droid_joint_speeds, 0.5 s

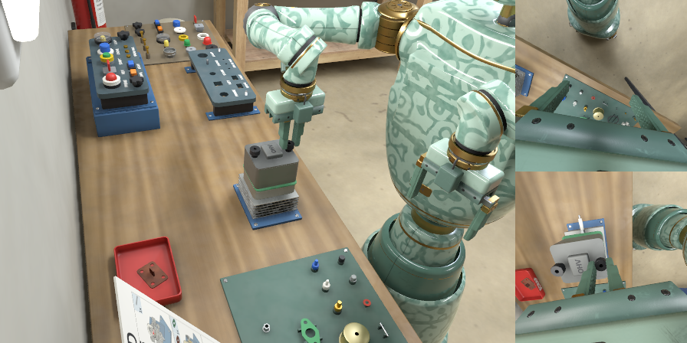R joints 91 45 -73 119 -135 131 128, 414 -188 175, -1 -1 -100, -98 21 1, 19. L joints 131 39 -110 132 136 -88 112, 340 137 198, 0 -1 -100, 0 100 -1, 110. Torso joints 320. Base. Camera 958 368 740, -49 -59 -65, -80 59 6

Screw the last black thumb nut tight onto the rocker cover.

[0.00, 0.00, 0.00, 0.00, 0.00, 0.00, 0.01, 0.72, 0.00, 0.00, 0.00, 0.00, 0.00, 0.00, 0.00, 0.00, 0.000, 0.000, 0.000, 0.000]
